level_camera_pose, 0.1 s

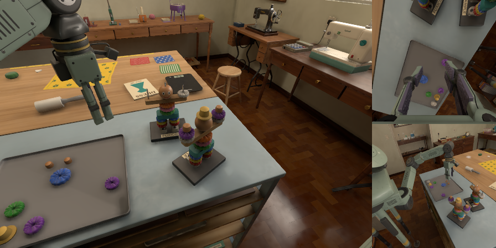R -225 262 369, 0 100 1, 66 1 -75, 51. Base. Camera 1338, 0 64 77, 100 0 0
R444565342500600501566501425051 B500500500

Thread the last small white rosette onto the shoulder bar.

R431570332500600501581500442051
